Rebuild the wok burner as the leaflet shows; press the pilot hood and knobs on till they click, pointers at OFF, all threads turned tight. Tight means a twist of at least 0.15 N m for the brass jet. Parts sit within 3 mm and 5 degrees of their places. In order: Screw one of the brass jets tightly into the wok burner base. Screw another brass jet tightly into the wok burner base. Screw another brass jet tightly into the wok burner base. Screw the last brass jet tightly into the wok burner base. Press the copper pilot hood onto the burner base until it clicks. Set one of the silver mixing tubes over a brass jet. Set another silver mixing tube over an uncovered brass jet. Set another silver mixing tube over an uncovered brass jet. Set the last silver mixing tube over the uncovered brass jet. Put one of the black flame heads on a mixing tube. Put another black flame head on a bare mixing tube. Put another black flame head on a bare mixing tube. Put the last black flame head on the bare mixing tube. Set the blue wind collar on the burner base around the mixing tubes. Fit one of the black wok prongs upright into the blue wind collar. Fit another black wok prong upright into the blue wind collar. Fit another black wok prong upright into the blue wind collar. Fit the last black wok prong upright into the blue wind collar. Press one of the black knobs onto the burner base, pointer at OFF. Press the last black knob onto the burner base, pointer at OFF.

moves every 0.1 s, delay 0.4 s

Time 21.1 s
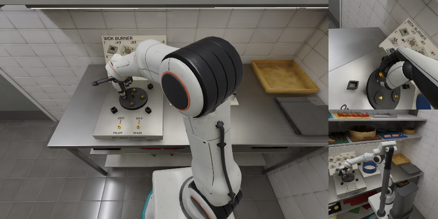C553 R442652391501600498463502593024t521543677i534589678m509588678r486559585l469558577e515539291

R493499487r500500503l500500502
R509498489r500500503l500500502
R526498497r500500503l501500502
R540499509r500499502
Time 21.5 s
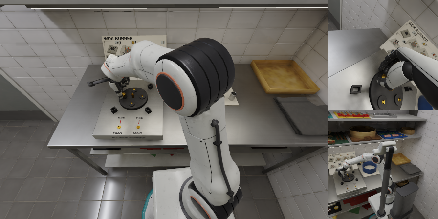C553 R437653390501600498463502593024t521543677i534589678m509589678r486559588l469558579e513540292

R540501518l501499501
R522501523m499492497r500499501
R495501515i498493498m500498499r500499501l500499501
R469499499i499498500m500500499l501499501
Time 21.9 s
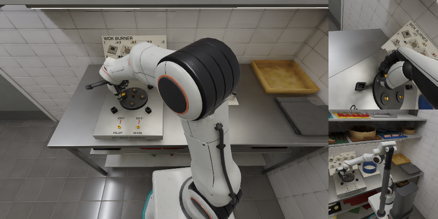C553 R439652387501600499463501593026t521544677i534589678m510594680r486559591l469558582e515538290

R461499484m500501500l501499501
R466498478i500501500l501499501
R483498481t506509498
R509499487t502502499
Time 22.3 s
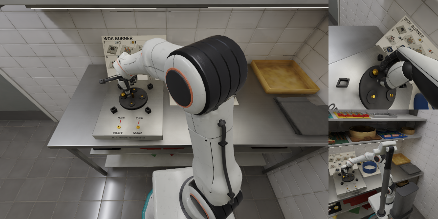C553 R446653395500600498463502593023t521544677i534589678m509588678r486557593l469556583e516539293

R529499497t500500499
R542499509t499499500
R540501518
R522501523m499491498
